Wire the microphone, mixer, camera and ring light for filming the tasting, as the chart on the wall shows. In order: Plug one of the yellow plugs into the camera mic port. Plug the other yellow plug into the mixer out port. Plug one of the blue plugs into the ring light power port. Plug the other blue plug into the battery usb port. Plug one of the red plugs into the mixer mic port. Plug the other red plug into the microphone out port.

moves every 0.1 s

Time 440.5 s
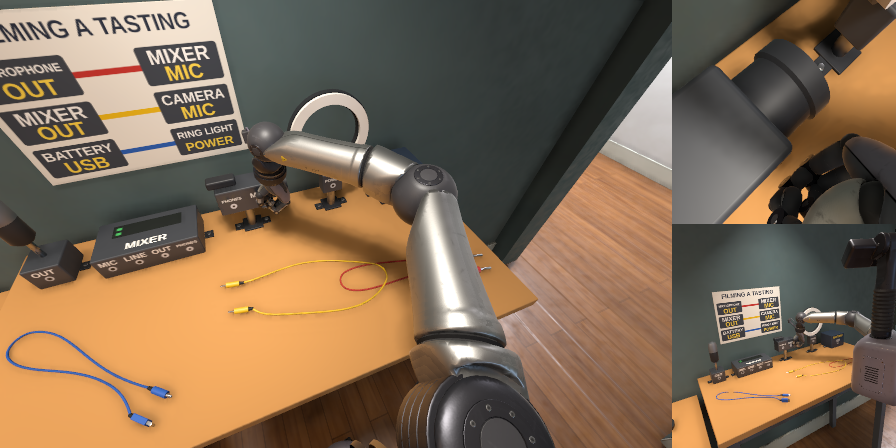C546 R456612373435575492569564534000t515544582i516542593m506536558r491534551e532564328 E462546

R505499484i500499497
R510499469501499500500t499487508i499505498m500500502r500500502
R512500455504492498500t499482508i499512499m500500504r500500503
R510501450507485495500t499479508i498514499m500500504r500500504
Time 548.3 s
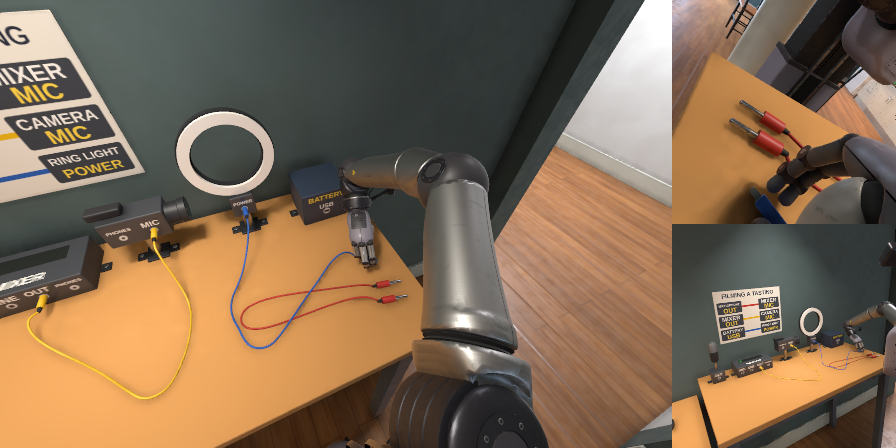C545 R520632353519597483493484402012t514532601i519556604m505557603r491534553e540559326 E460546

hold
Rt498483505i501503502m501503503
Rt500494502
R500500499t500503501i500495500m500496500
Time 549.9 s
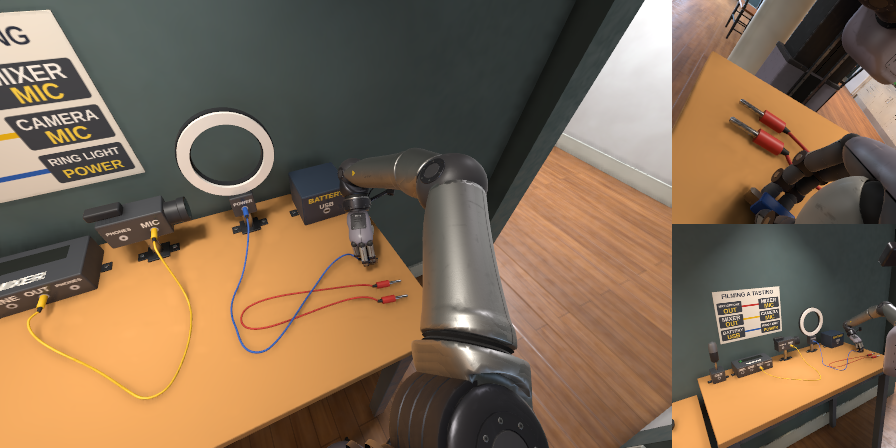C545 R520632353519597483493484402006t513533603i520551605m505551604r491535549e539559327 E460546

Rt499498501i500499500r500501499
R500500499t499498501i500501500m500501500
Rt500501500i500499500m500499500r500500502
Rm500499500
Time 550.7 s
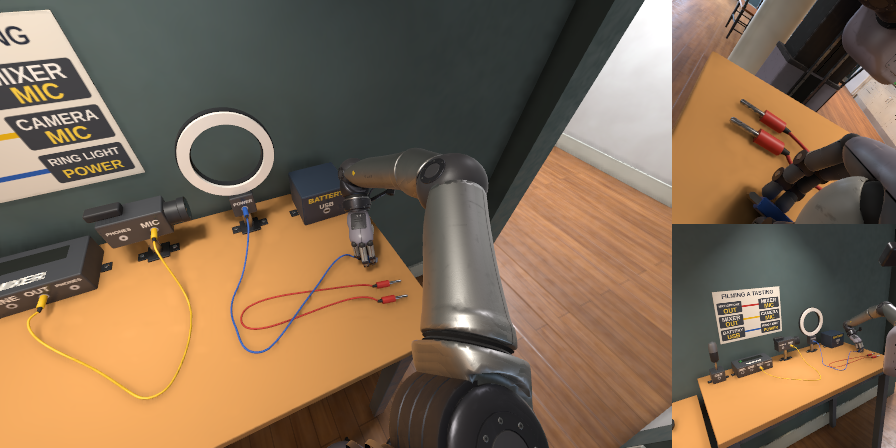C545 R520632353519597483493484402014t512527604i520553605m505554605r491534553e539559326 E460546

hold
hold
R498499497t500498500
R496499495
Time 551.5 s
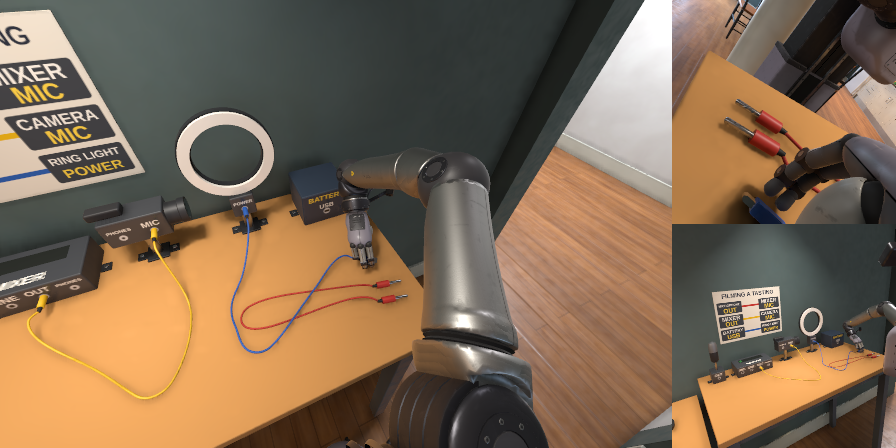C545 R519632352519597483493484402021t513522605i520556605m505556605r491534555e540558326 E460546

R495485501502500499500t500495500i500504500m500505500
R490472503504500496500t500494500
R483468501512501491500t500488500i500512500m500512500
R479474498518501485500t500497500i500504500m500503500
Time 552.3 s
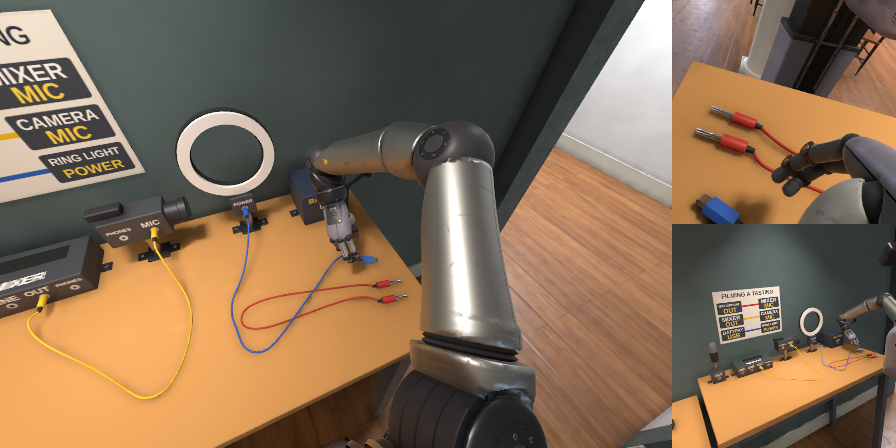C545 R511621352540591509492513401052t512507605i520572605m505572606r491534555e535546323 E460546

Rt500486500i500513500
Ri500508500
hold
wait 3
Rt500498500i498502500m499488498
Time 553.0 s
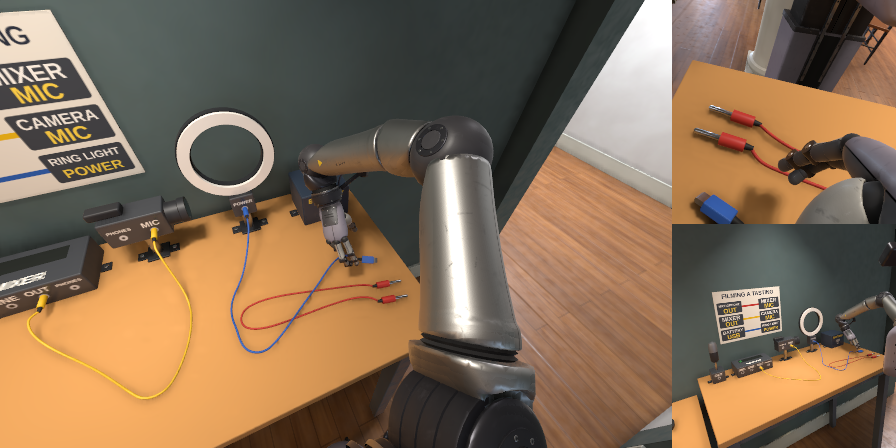C545 R510620352543589512492517402075t512496605i520583605m505583605r491534555e534544322 E460546

Rt500496499i495504499m499466486
Rt500495499i494505499m499459470
Rt500496499i495504499m501469462
Ri498502499m500486472
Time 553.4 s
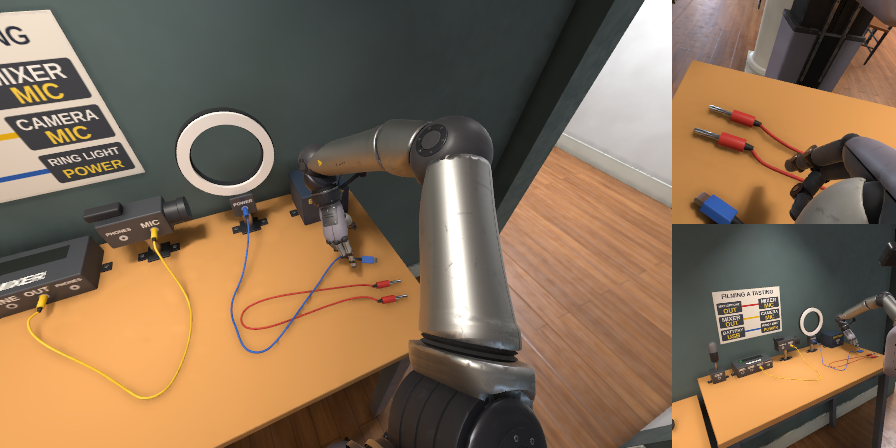C545 R510620352543589512492517402061t512491604i514589604m504541577r491534555e534544322 E460546

Ri498500500
Ri499500500m500499495
hold
R500500498501500500500t500507501i500490499
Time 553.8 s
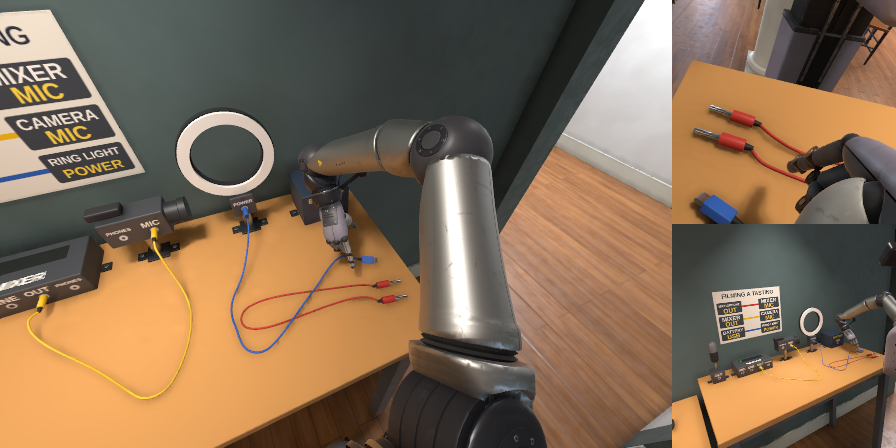C545 R510620352543589512492517402060t512490603i513588604m505537563r491534555e534544322 E460546

R502503497503500499500t500510498i500489497
R505507496504500499500t500511494i500488492
R508511495506500499500t500512488i500489488
R510514494507500499500t501511488i501489490
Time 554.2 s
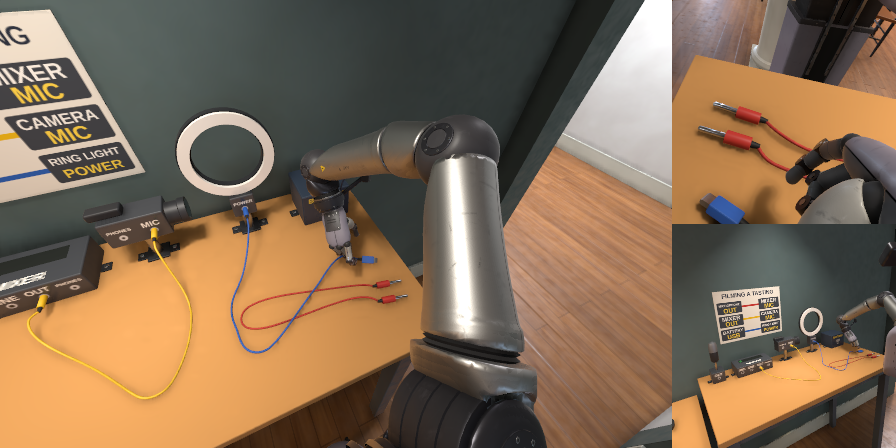C545 R512623351544588517492522403035t513506596i513570595m505537563r491534555e535544322 E460546

R511515494508500500500t501512492i501490495
R510514494508500499500t501511496i501491498
R508511494507500500500i500495500
R506508495505500499500t500503500i500496500
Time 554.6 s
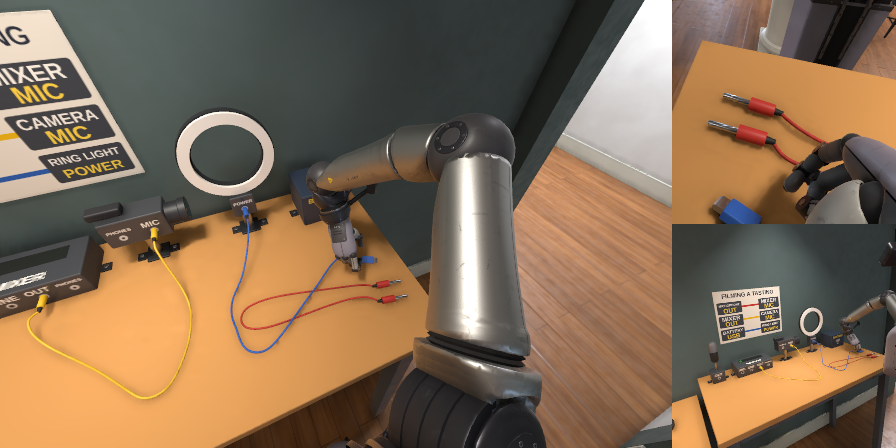C545 R515627350544586524493530405019t514517590i514561591m505537563r491534555e538543321 E460546

R505506497504500500500
R503504498i500499500
Rt500502500
Rt500500499i500498499
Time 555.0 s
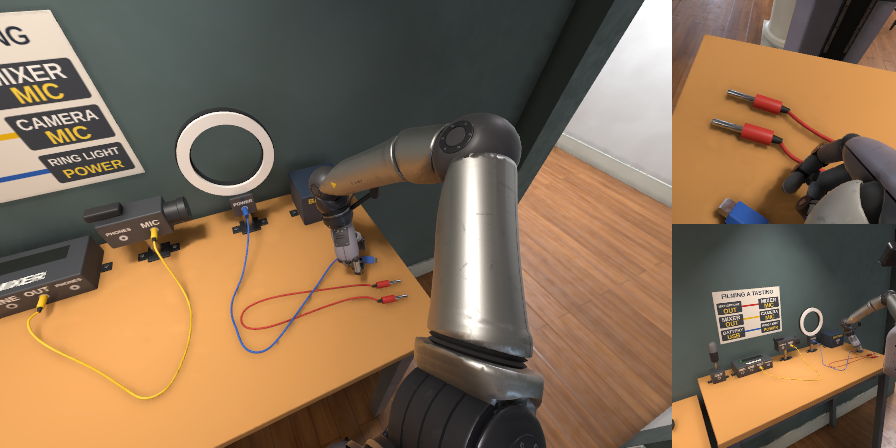C545 R516629350544586526493533406017t514518591i514559592m505537563r491534555e540542321 E460546

Rt500504498i501494498m501500498r500500499
Rt500501500i500501500m501500500r500500501
Ri500502501
Rm500500501r500500501
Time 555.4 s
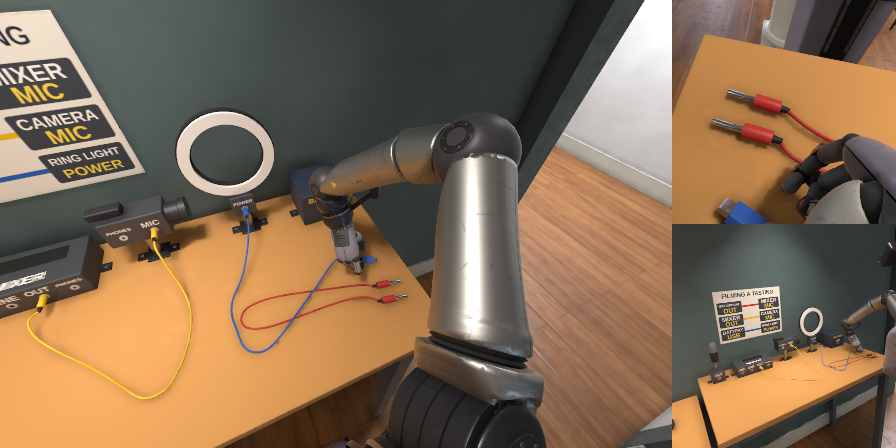C545 R516629350544586526493533406015t514520591i514559592m506537562r491534556e540542321 E460546

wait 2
R501502500
R503505502501500499500
R505509505502500499500
R507511506503500499500
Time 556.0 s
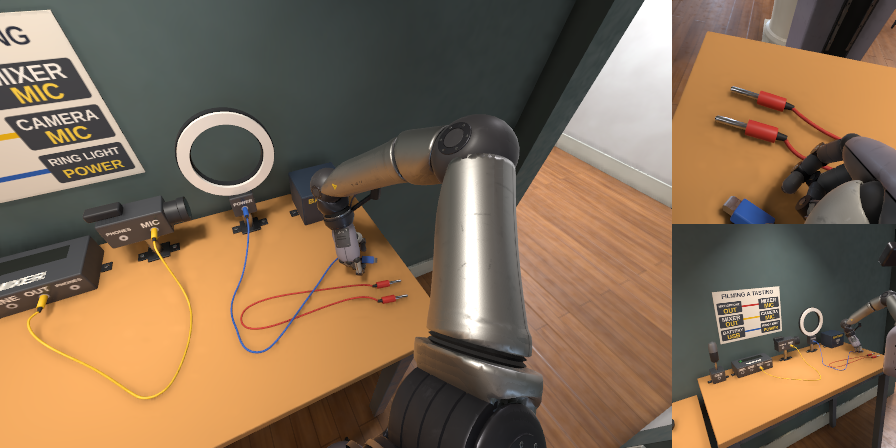C545 R517630350545585527493533406016t514520591i514559592m505537562r491534556e539543321 E460546

R506511505
R506509504502500500500
R504507503
R503505502
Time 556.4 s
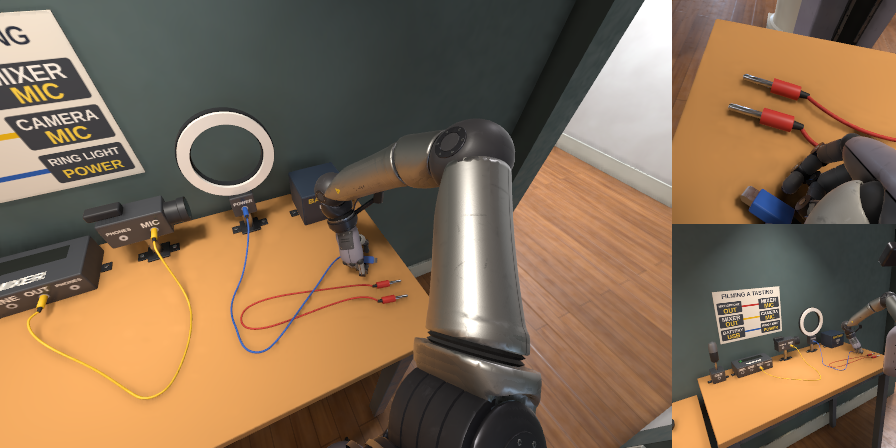C545 R519634352545585528493535407016t514520591i514559592m505537562r491534556e540545322 E460546

hold
hold
hold
Rt501504500i500496500
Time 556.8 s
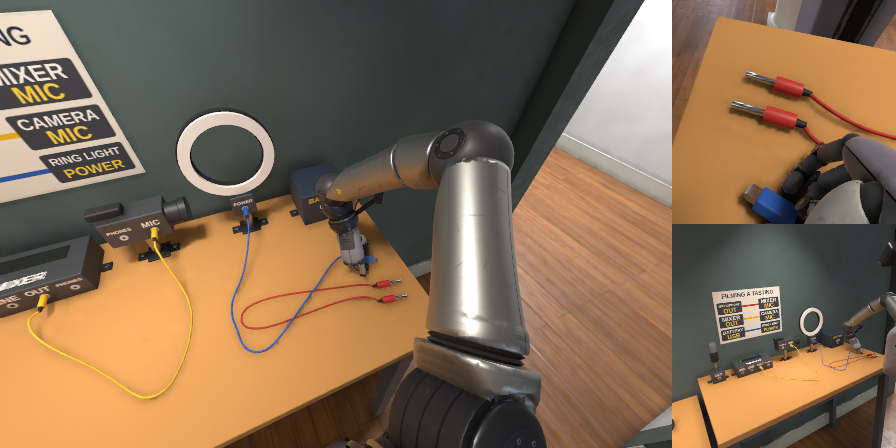C545 R519634353545585528493535407015t514520591i514559592m505537562r491534556e540545322 E460546

Rt501505500i500495500
hold
R500501499i500495500
Ri500495500
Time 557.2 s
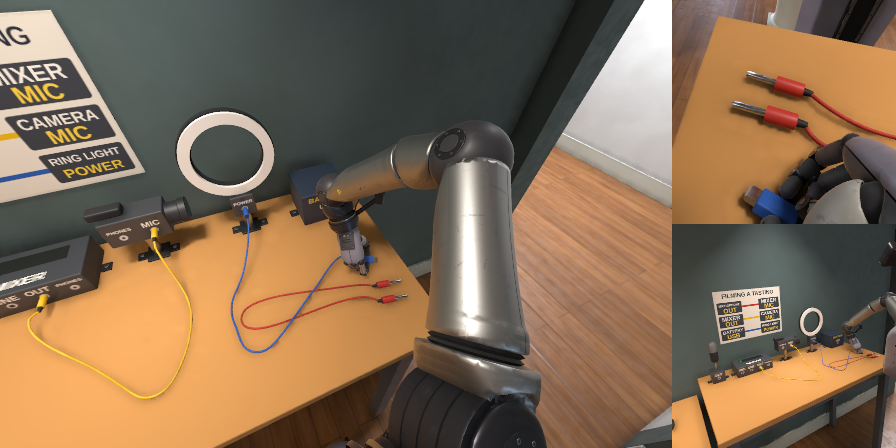C545 R519635353545585529493535407008t514525591i515553591m505537562r491534556e540545322 E460546

Rt500501500
Rt500500499i500499500
Rt500501499i500499499m500500499r500500499
Rt501504498i501497498m500500497r500500497
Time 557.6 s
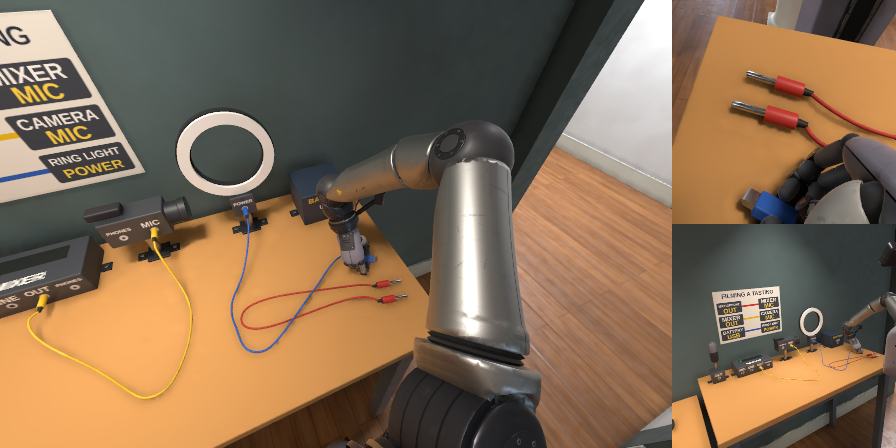C545 R519635353545585529493535407007t514524590i515551591m505537562r491534555e540545322 E460546

Ri501496498
Rt501505498m500500497
Ri500496499m500500497r500500498
R500501500t500503499i500497500r500500498
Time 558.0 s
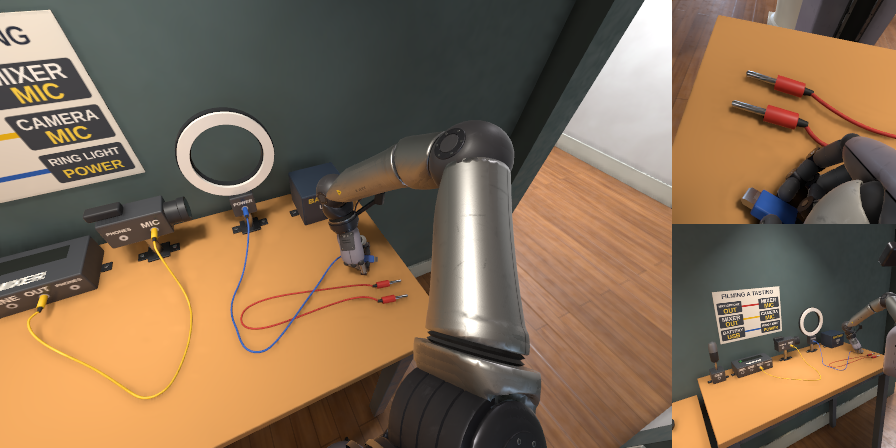C545 R519635353545584529493536407006t515525590i515551591m506537558r491534552e540545322 E460546

Ri500498500m500500497r500500498
R499501500i500497500r500501498
Rt500504498i500497499
Ri500496499m500501498r500501498
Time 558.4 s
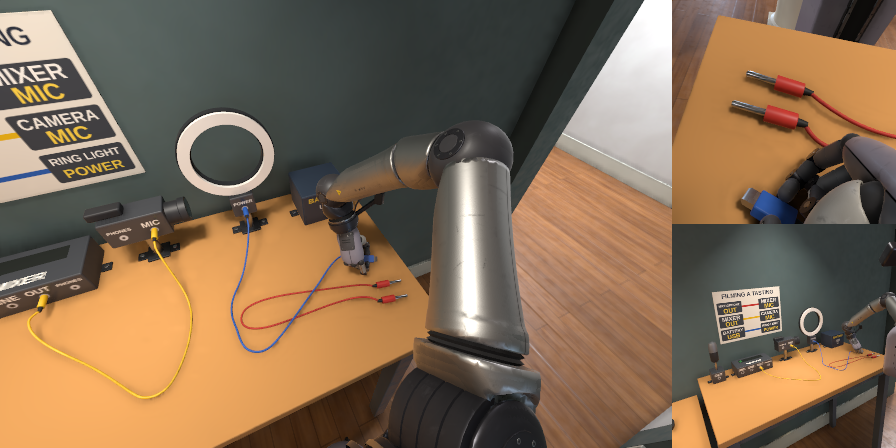C545 R519635353545584529493536407006t515525591i515551591m506537556r491535550e540545322 E460546

Rt501505498i501496499r500501498
Rt501506497i501495498m500501498
Rr500501498
Rt500506497
Rm500500499
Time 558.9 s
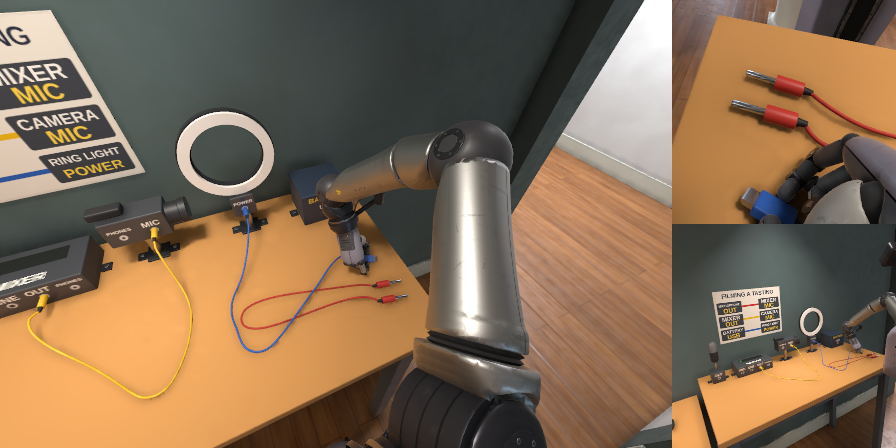C545 R519635353545585529493536407007t515525591i515551591m506538553r491536547e539545322 E460546

hold
R500501500497500500500
R500502500491500501500
R500502500486500501500
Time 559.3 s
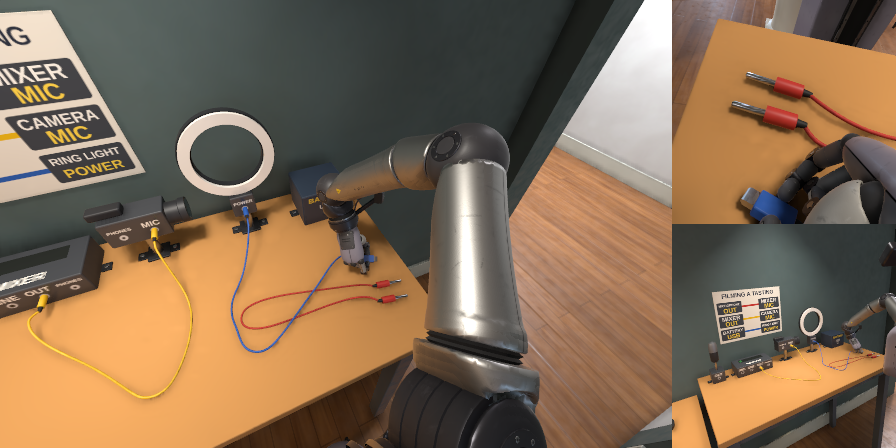C545 R519635353545586524493531405007t515524591i515550591m506538553r491536547e539546323 E460546

R500503501482500502500
R500504500480500502500
R500504500480500502500
R500504499482500501500i500496500
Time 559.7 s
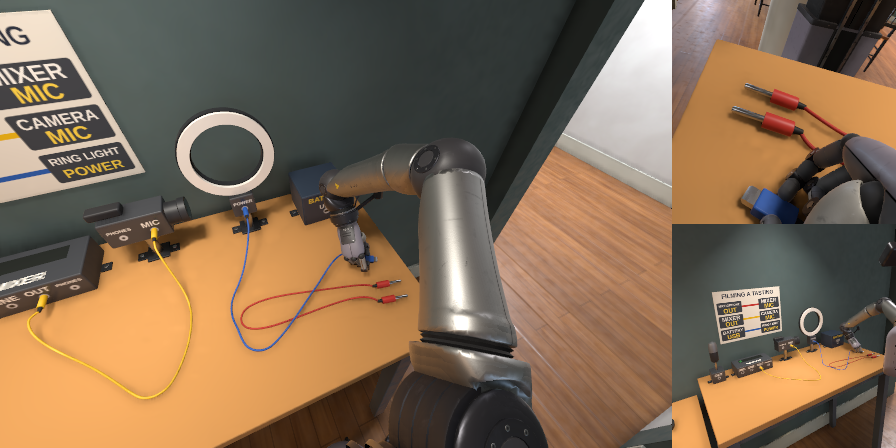C545 R519636353543590508492512401007t515525591i515550590m506538553r491536547e536553325 E460546

R499503499486500501500
R499503499490500501500
hold
hold
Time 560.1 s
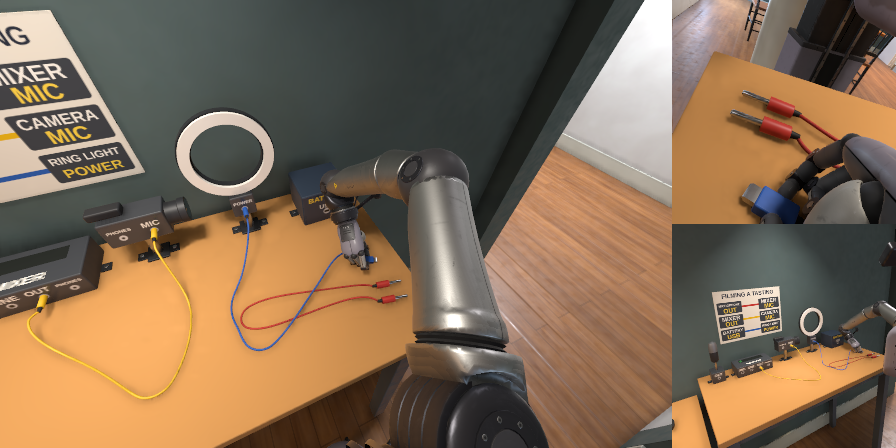C545 R519636352542591495492499400006t515525590i515551592m506538553r491536547e533557327 E460546

R500501498
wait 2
R500502499499500500500t500507497i501493496m500500501
R500502499498500500500t501513494i503488493r500499501
Rt502519489i504482488
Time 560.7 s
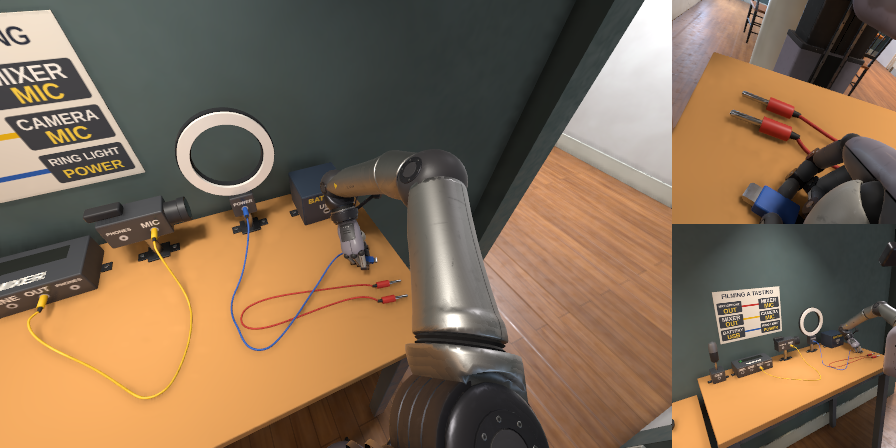C545 R519637352542591494492497400006t516525590i517551592m506538553r491536547e532558327 E460546

Rt501519490
Rt501520490i499481488r500501499
Ri502481487m500500499
hold
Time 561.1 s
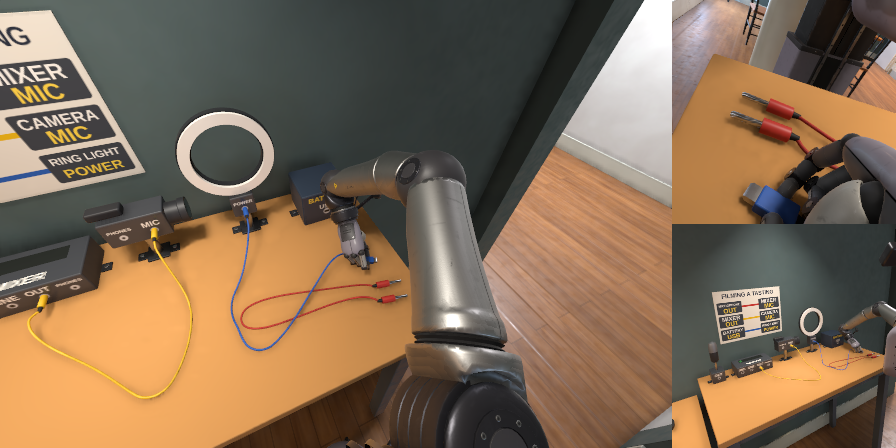C545 R519636352542591494492497400006t515526590i516551592m506538553r491536547e532558328 E460546

hold
R493488500
R487473501499499500500
R482457504499493500500
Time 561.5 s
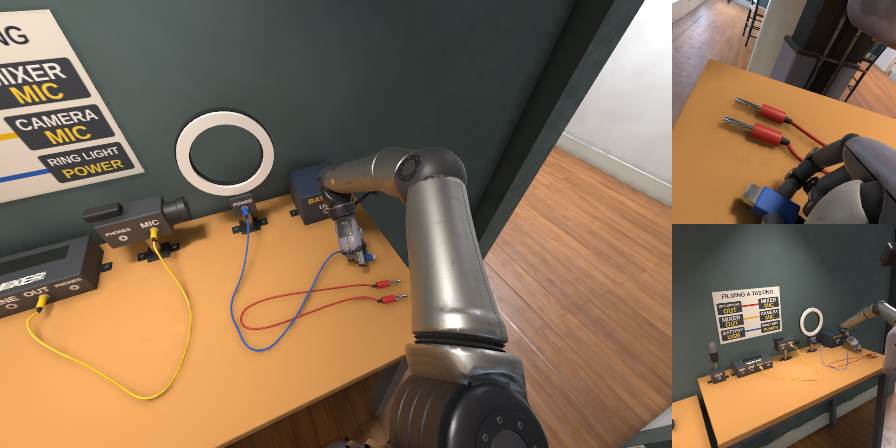C545 R517632352542591493493496400006t515526590i515551592m506538553r491537547e532557327 E460546

R483451505499486501500t502516492i503484490
R492461506499477502500t502511495i502488493m500500499r500500499
R502476506498471503500t501509496i501490494
R509488506498467503500
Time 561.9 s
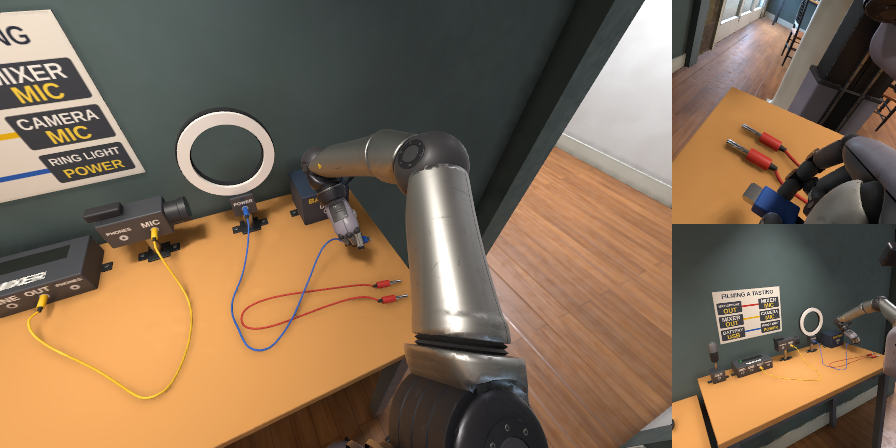C545 R515620355540592503519495402006t515525590i515551592m506538552r491537546e530550325 E460546

R512494507498466503500i502490495
R512495507498465503500
R513496507498465503500
R513496506498465503500
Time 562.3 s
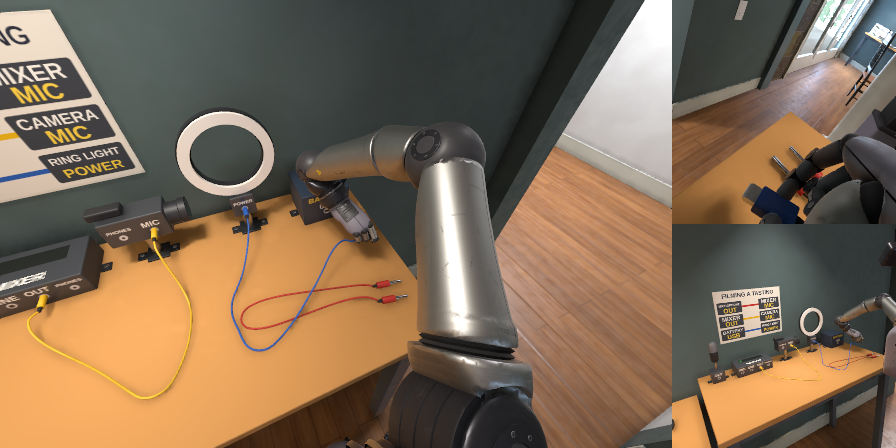C545 R519619358533593515555494417006t515525590i515550592m506538552r491536546e533546323 E460546

R513496507498465503500
R513495507498465503500e518486491
R513496507498465503500
R512496507497465502500
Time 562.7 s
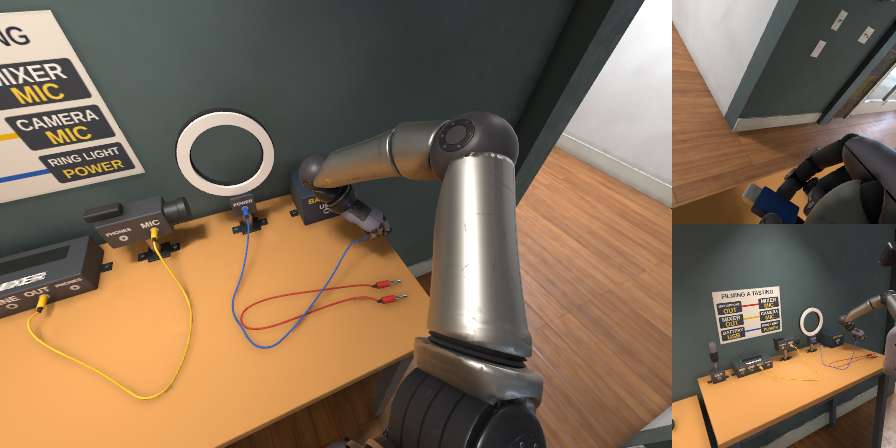C545 R522618361523595523581495441006t515525590i515550592m506538552r491536546e539542321 E460546

R512496507497466501500
R513496508496466500500
R513496508496465500500
R513496508496465500500
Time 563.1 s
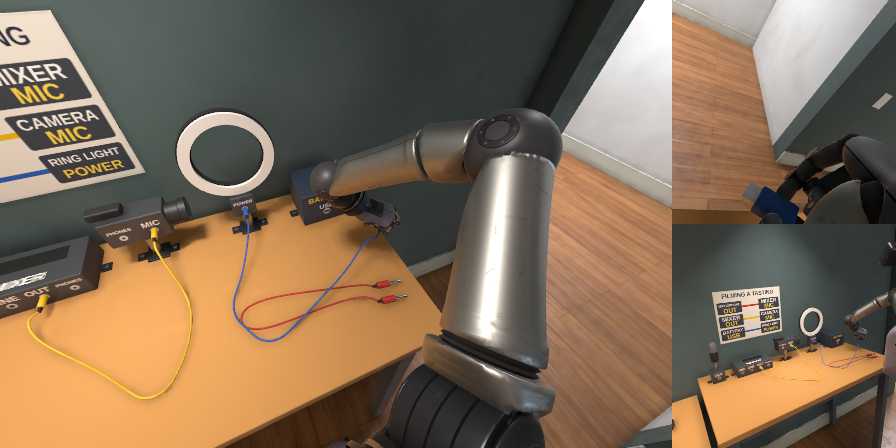C545 R527617364511596526598494482006t515525590i515550592m506538552r491536546e547540317 E460546

R512496508496465500500
R512496508496465499500t501510496i502489494m500500501r500500501
R512496508497465499500t501509496i502490494
R512496508497465499500
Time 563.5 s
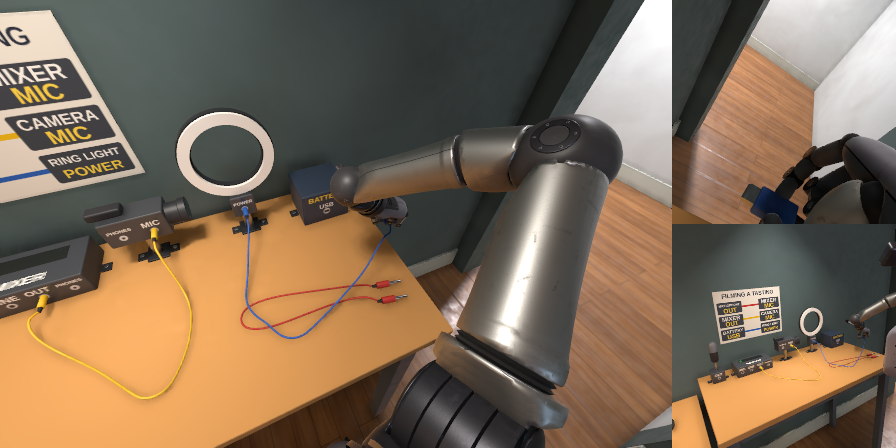C545 R531616367501597524597494522006t515525590i517550592m506538552r491536547e558539312 E460546

R512497508497466499500e507475476
R510497507497470499500t501512495i501489493e486460476
R509496506497476499500t501514494i501487492e475457478
R506496504498483500500t502516492i501485490e479469483
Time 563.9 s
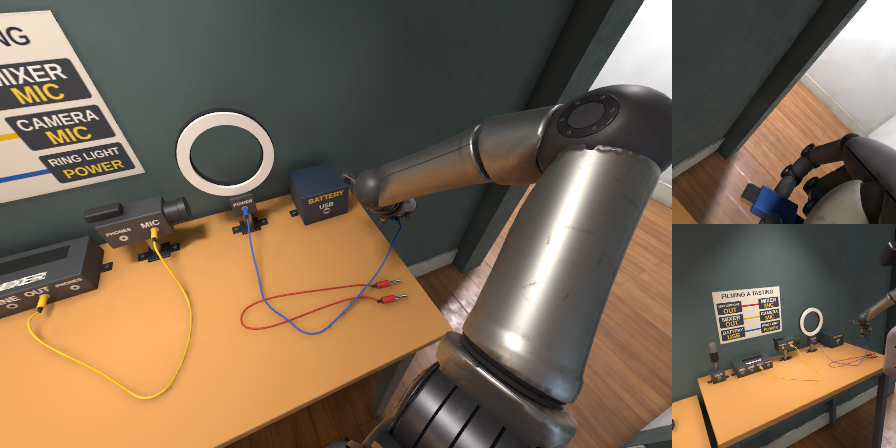C545 R534616370495598520585494553006t515525591i517550592m506538553r491537547e557530305 E460546

R505496503499488500500t502517491i501483489e485481488
R503498501499493500500i502484489e492489493
Rt501512495i502488493m500500499r500500499
Rt500509496i501491494
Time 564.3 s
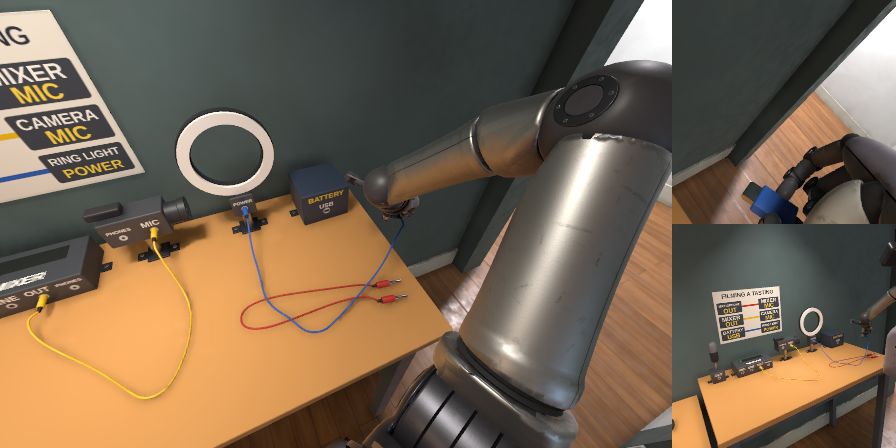C545 R535615370493598518580495560006t516525591i516550592m506538552r491537546e553524302 E460546

hold
R500499500
hold
hold
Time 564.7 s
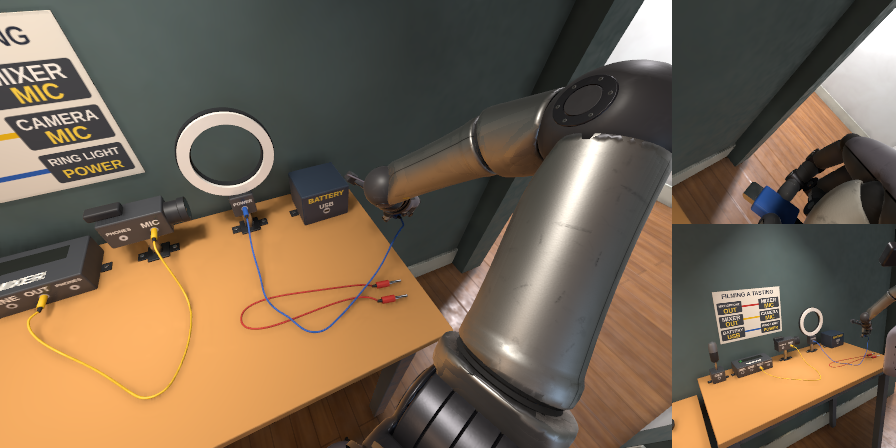C545 R535615370493598518580495560006t515525591i515550591m506538552r491536546e553524302 E460546

B500501500
B502508500
B507521500
B512535500
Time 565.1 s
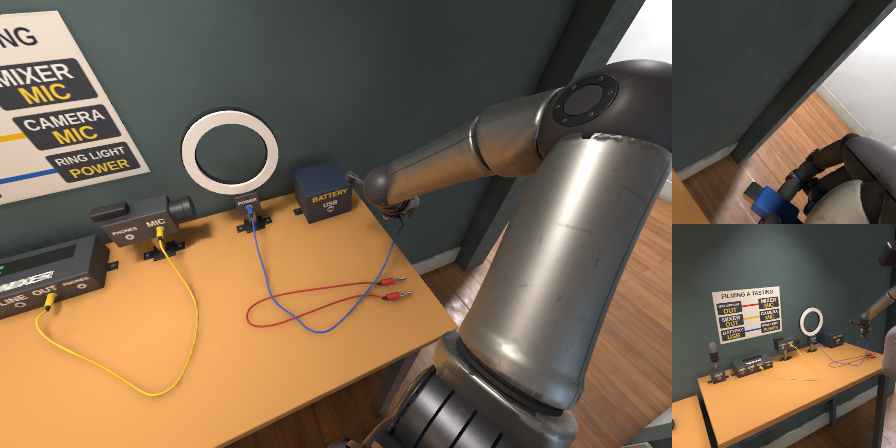C546 R534615370492598518580495560006t515525591i515550591m506538552r491536546e553524302 E460546

B515545500
B517552499
B517554499
B516552500
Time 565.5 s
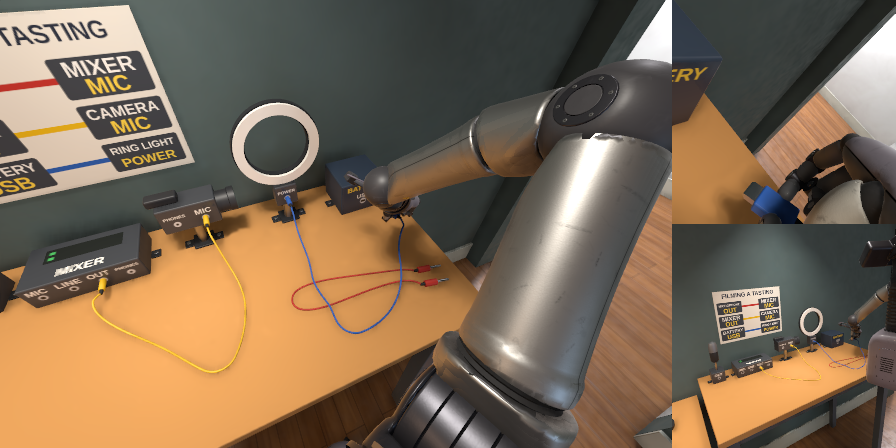C545 R535615370493598518580495560006t515525591i515550591m506538552r491536546e556524303 E460546

B514545500
B511533500
B507519500
hold
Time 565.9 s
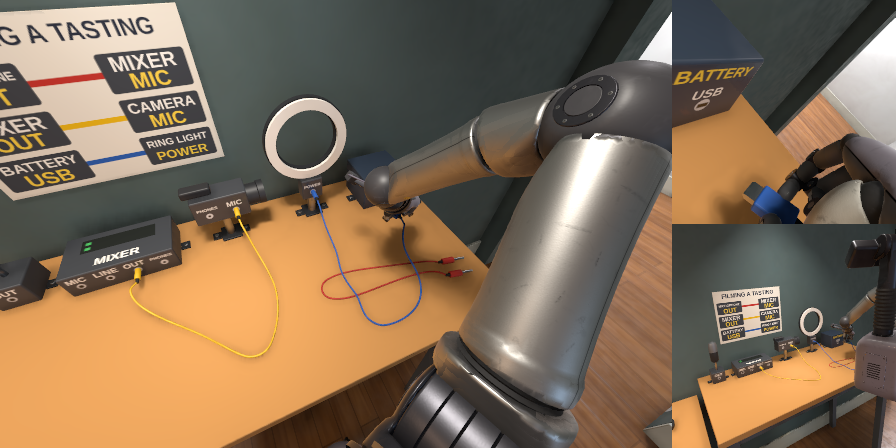C545 R536615371493598518580494560006t515525591i515550591m506538552r491536546e555525302 E460546

hold
hold
hold
hold
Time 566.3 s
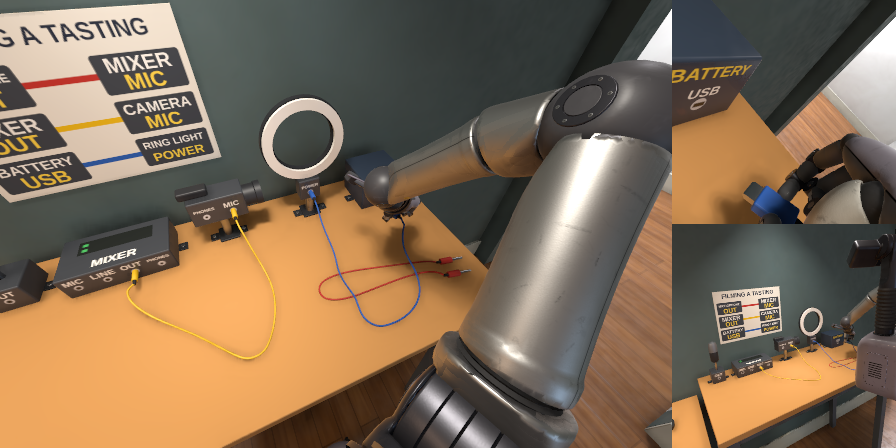C545 R535615370493598518580495560006t515525591i515550591m506538552r491536546e553524302 E460546

hold
hold
R503508511503503503500e491503508
R507517524506506506500e480506517
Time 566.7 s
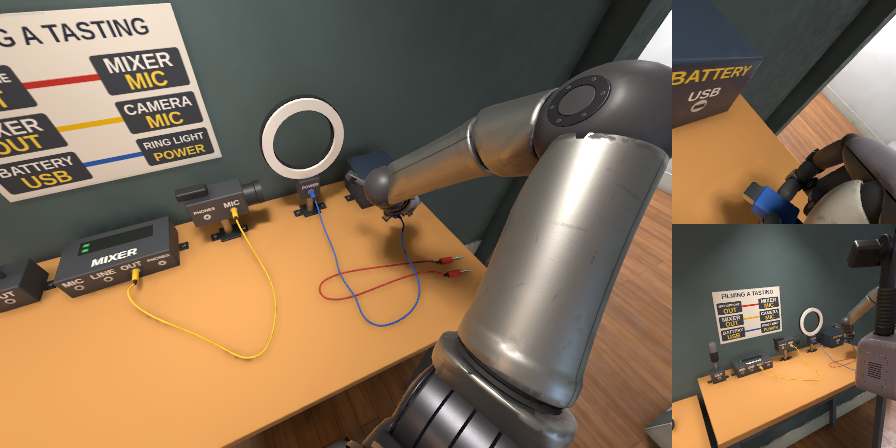C545 R535616372492598520581495558006t515525591i515550591m506538552r491536546e552525302 E460546

R510529541510510509500e478518529
R512535551512512511500t500511495i502489494m500500501r500500501e487532535
R508532552511511511500t501513494i503488493e494537534
R503523546508508508500t501515493i503486491e496534527
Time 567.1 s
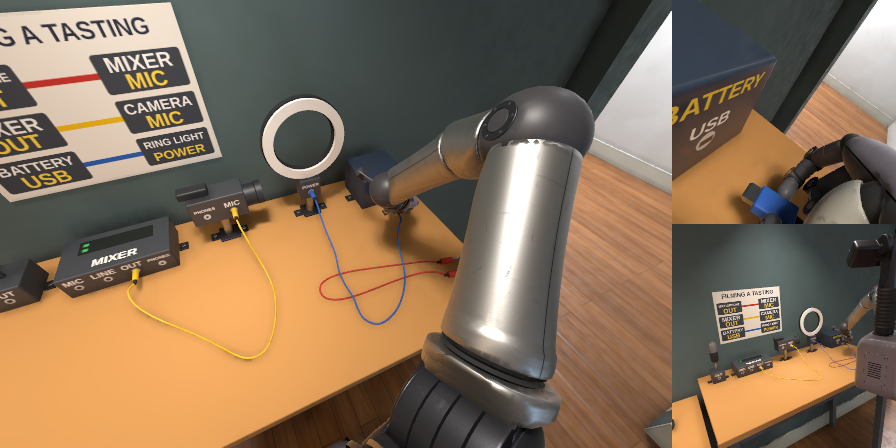C545 R538627388484593532588499548006t515526591i519550592m506538552r491536547e547533312 E460546

R498512535505505505500t501517492i502484490
R494504525t502518491i500483488
R495500515t503520489i502481486
R497499507t503518490i503482487
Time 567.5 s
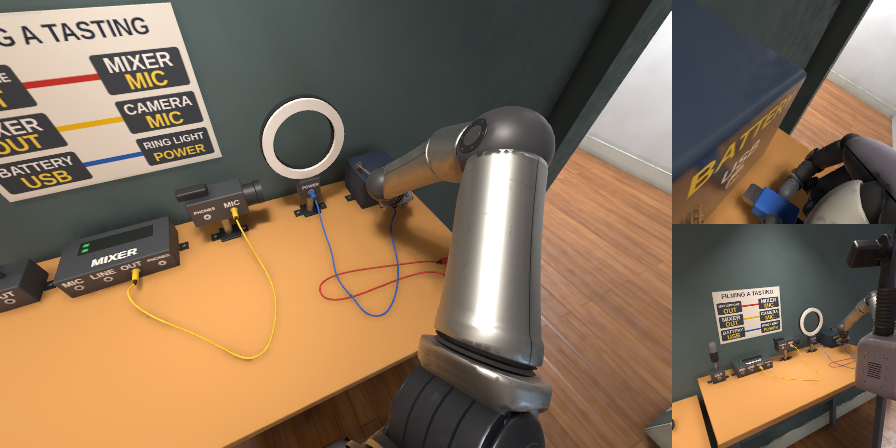C545 R537629397482592535589500545006t515525591i515550592m506538553r491537547e545539317 E460546

Rt502514493i503486491m500500499
Rt501509496i502490494r500500499
hold
hold
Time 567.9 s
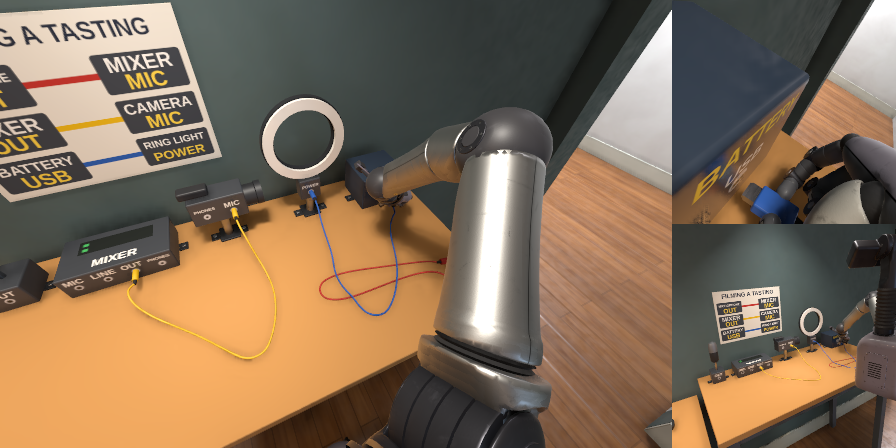C545 R537629397482592535589500545006t515525591i516550592m506538552r491537546e545540318 E460546

Rm500500501
hold
R499499500
R498498502502502500500
R496498505502504501500
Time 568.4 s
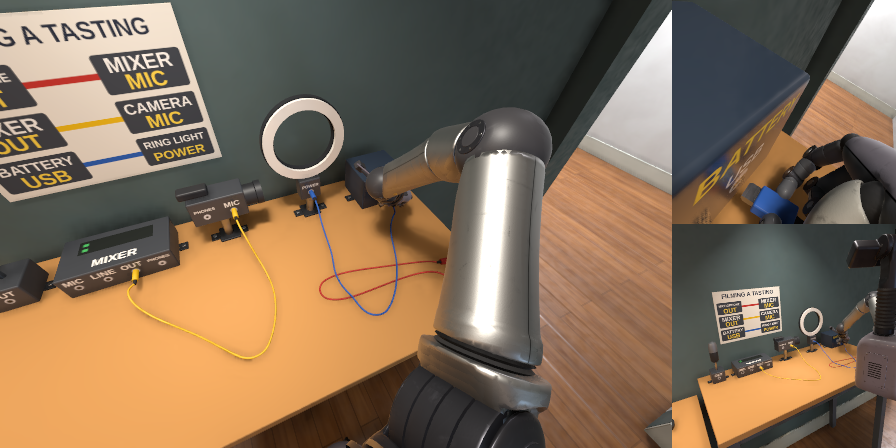C545 R537629397482592536589500545006t515525591i517550592m506538553r491536546e545540318 E460546

R495498508502503501500
R495499508
R497499505
Rt502510496r500500501
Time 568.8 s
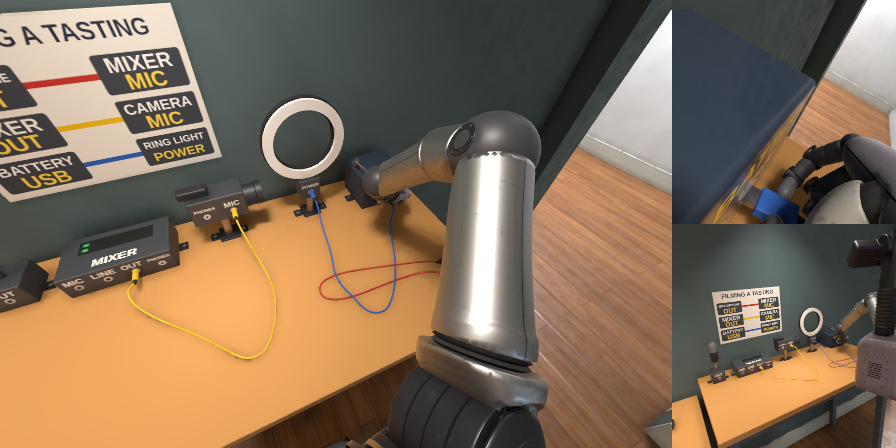C545 R536629400482591537591500542006t514525591i517550592m506538553r491536546e543541319 E460546

R496499502t503512494i501488492
Rt504515493i502486491
Rt504516492i502484489
Rt505518491i504483488
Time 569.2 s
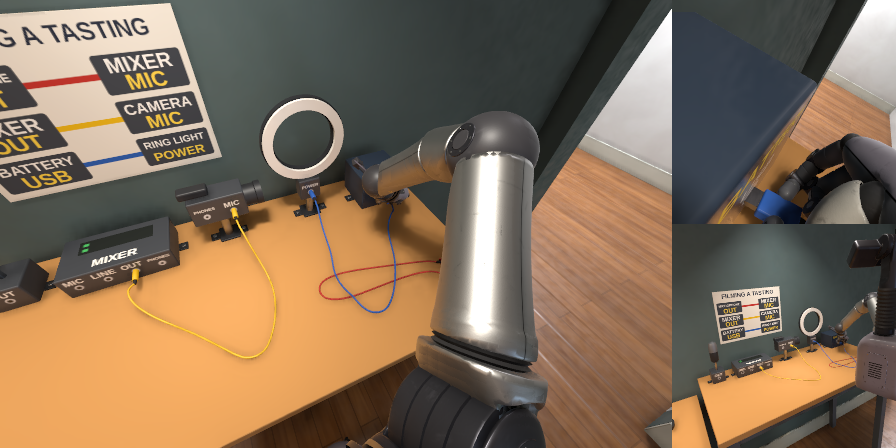C545 R535628400482591538591500542006t513525590i515550592m506538553r491537547e543541320 E460546

Rt505520489i504481487
R498499501
R499499499
hold
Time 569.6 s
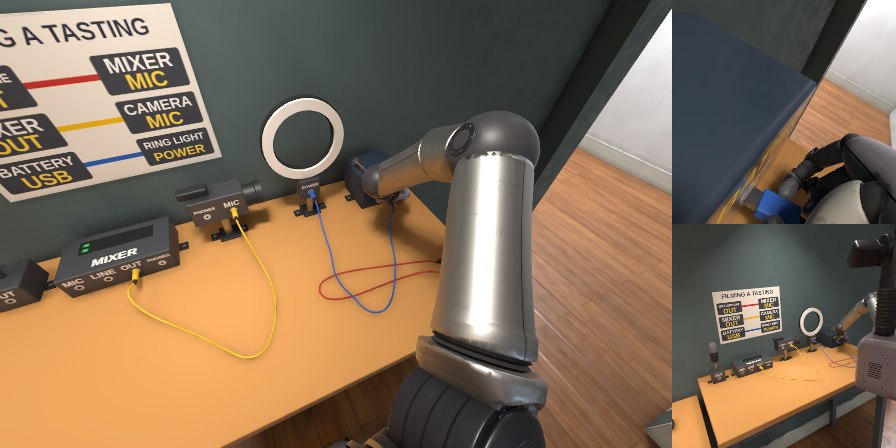C545 R536628400482591538591500542006t513525590i516550592m506538553r491537547e543541319 E460546

hold
hold
R499499499
R499499498500501500500
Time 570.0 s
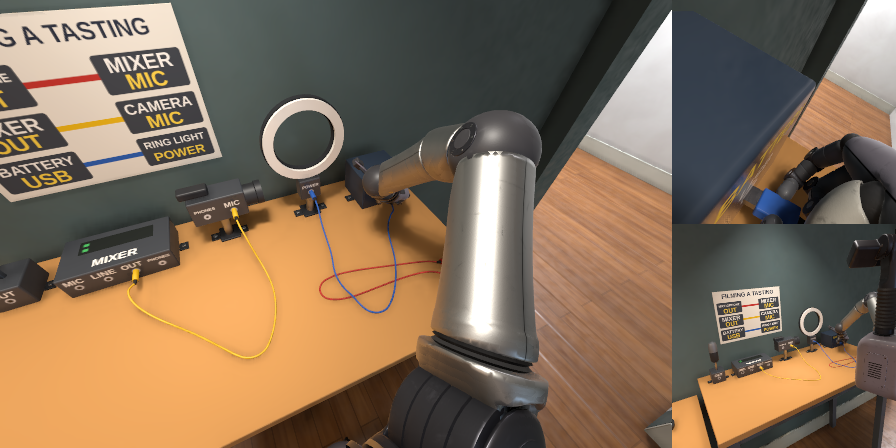C545 R536628400482591538591500542006t514525591i516550592m506538553r491537547e543541319 E460546

R499499498500506500500
R499500498500511500500
R498499499500510499500t503519490i503483488
R498500501t502515493i502486491
